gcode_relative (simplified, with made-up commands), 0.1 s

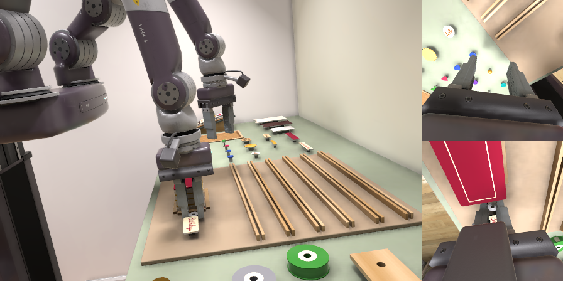R 349 -270 26, 0 0 -100, 100 -4 0, 17. L 446 29 104, 0 0 -100, -78 -62 0, 57. Base. Camera 369 -836 292, 5 97 -23, 99 -9 -12

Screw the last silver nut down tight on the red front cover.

T1 G91 G1 X-0.2 Y0.3 Z9.4 A0.0 B0.0 C0.0 S0.5
